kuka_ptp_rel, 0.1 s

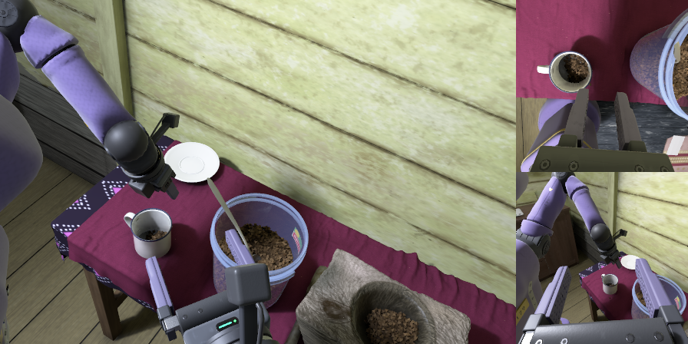R joints 81 39 -19 99 -46 77 -33, 343 -69 505, -14 99 -7, 98 15 10, 68. L joints -9 137 6 134 -97 47 113, 351 253 230, 33 19 -92, 70 -71 10, 27. Torso joints 200. Camera 292 -283 864, 28 63 -72, 95 -27 14

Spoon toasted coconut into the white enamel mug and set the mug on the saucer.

R: PTP_REL {A1 0.24, A2 -0.01, A3 -0.02, A4 -0.05, A5 0.02, A6 0.00, A7 0.13}
L: PTP_REL {A1 -0.71, A2 0.34, A3 1.27, A4 0.56, A5 -0.24, A6 2.13, A7 1.16}
SET_torso({t1 -0.9})
